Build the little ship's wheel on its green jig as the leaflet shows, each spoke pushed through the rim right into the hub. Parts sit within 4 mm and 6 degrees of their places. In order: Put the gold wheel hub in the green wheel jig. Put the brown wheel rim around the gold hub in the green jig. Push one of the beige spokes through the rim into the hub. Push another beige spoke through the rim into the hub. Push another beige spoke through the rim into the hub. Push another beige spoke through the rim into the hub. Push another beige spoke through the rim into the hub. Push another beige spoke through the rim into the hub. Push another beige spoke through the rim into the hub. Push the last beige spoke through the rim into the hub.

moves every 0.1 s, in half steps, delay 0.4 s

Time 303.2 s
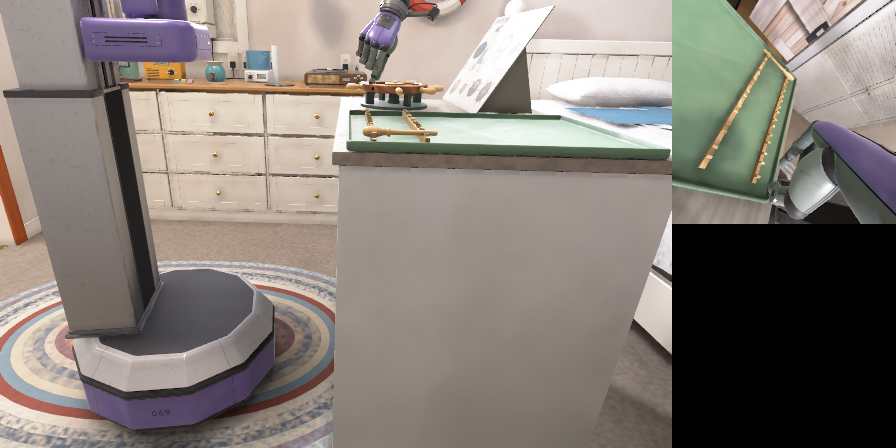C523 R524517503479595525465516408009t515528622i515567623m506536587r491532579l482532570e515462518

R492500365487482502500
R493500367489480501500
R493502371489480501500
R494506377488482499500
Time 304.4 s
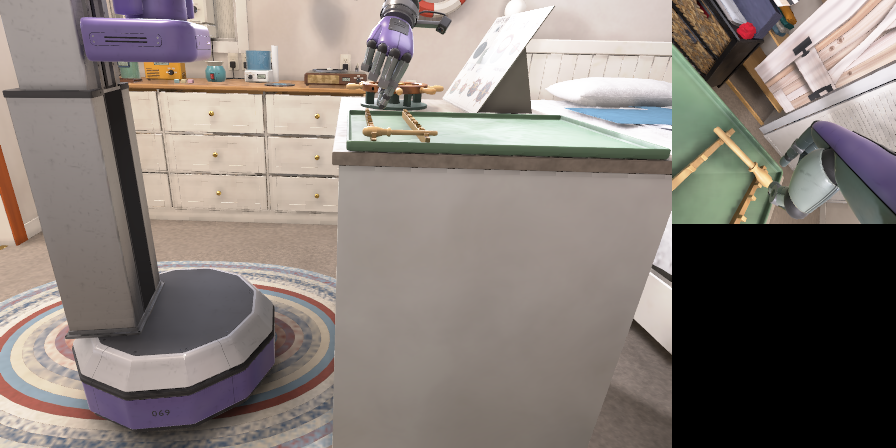C523 R521525435472596502496501400009t515528622i515567623m506536587r491532579l482532570e510473474

hold
hold
hold
hold
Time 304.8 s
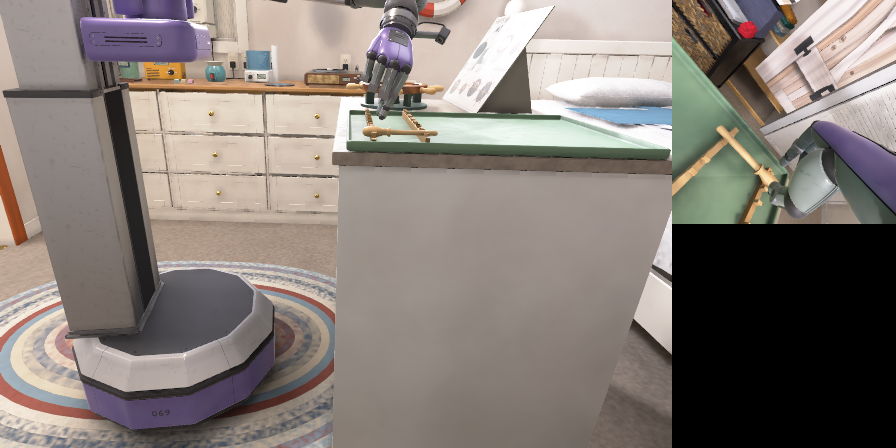C523 R521527435472596501496500400009t515528622i515567623m506536587r491532579l482532570e510474474

hold
R499498503
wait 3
R498508501
R498518501
R498526501
R500530500
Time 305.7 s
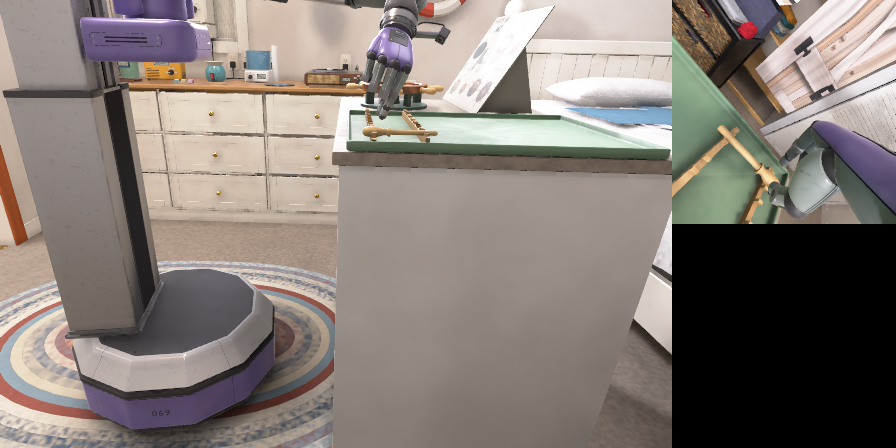C523 R521526435472596501496500400009t515528622i515567623m506536587r491532579l482532570e510474474

R500526500
R498520501
hold
hold
